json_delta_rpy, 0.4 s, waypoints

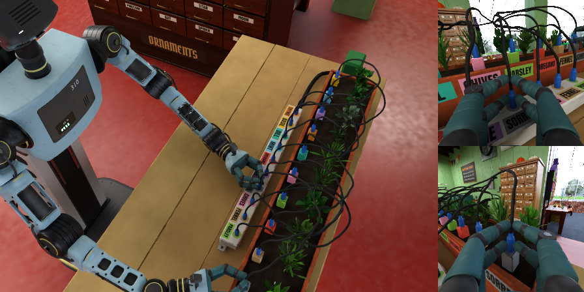R 744 -187 158, 83 56 3, 56 -83 0, 2, tips 20 -8 132, 19 10 132, -19 11 129, -19 -13 129. L 652 161 72, 91 -41 2, -40 -91 -12, 1, tips 18 7 132, 19 -11 132, -19 -9 130, -19 14 130. Base. Camera 840 -512 1202, -26 53 -81, 90 44 0

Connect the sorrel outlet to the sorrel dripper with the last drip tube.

{"right": {"position": {"x": 0.2, "y": -0.1, "z": 2.6}, "rotation": {"roll": 0.1, "pitch": -0.2, "yaw": 0.0}, "grip": 0.00, "thumb": {"thumb_x": -1.0, "thumb_y": 8.5, "thumb_z": -4.0}, "index": {"index_x": 0.0, "index_y": -11.9, "index_z": -5.0}, "middle": {"middle_x": 0.0, "middle_y": -2.7, "middle_z": -0.8}, "ring": {"ring_x": 0.0, "ring_y": 3.2, "ring_z": -0.9}}, "left": {"position": {"x": 0.1, "y": -0.3, "z": -0.9}, "rotation": {"roll": -0.2, "pitch": 0.0, "yaw": 0.0}, "grip": 0.00, "thumb": {"thumb_x": 0.0, "thumb_y": -23.0, "thumb_z": -13.0}, "index": {"index_x": 0.0, "index_y": 33.5, "index_z": -21.5}, "middle": {"middle_x": 0.0, "middle_y": 28.0, "middle_z": -18.0}, "ring": {"ring_x": 0.0, "ring_y": -28.2, "ring_z": -16.0}}, "base": {"forward": 0.1, "left": 0.2, "turn_left": 0.0}}
